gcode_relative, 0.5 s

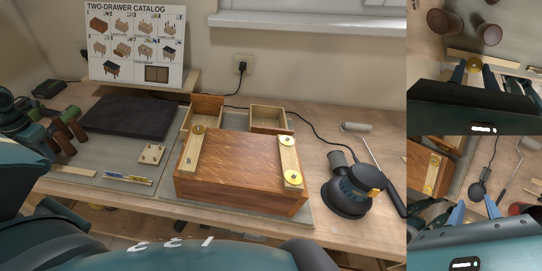R 533 -226 312, 18 24 -95, 79 -61 -1, 44. L 214 624 92, 1 0 -100, 26 -97 0, 39. Base. Head 26 45. Camera 102 36 541, 63 31 -71, 44 -90 0

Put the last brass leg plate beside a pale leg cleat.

T2 G91 G1 X32.4 Y-106.8 Z33.4 A0.0 B0.3 C0.0 S28.7
